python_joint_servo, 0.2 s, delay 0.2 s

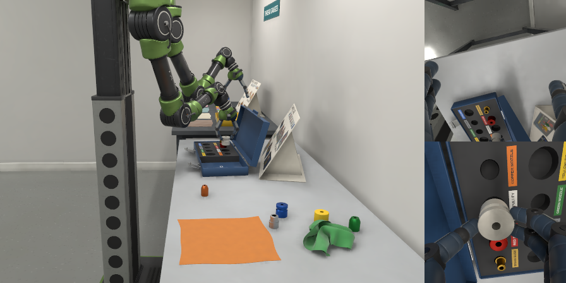R joints -63 18 89 -30 -85 -128, 366 223 923, -5 -1 -100, -99 -13 5, 33, tips 0 -26 145, 12 25 147, -12 23 146. L joints 55 27 105 40 -110 131, 425 603 1087, 0 0 -100, 97 -26 0, 126, tips 0 75 145, 12 -74 147, -12 -74 147. Torso joints 689. Base. Camera 311 -1591 1351, -1 97 -24, 100 1 1
right.servo_j([-1.092, 0.312, 1.557, -0.521, -1.478, -2.235])
right.gripper.move(0.033)
right.move_thumb(0.000, -0.026, 0.145)
right.move_index(0.012, 0.025, 0.147)
right.move_middle(-0.012, 0.023, 0.146)
left.servo_j([0.964, 0.464, 1.837, 0.695, -1.926, 2.293])
left.gripper.move(0.126)
left.move_thumb(0.000, 0.075, 0.145)
left.move_index(0.012, -0.074, 0.147)
left.move_middle(-0.012, -0.074, 0.147)
torso.move(0.689)
base.move(0.000, 0.000, 0.000)

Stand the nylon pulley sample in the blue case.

right.servo_j([-1.098, 0.313, 1.481, -0.526, -1.408, -2.189])
right.gripper.move(0.018)
right.move_thumb(0.000, -0.013, 0.141)
right.move_index(0.012, 0.014, 0.144)
right.move_middle(-0.012, 0.013, 0.144)
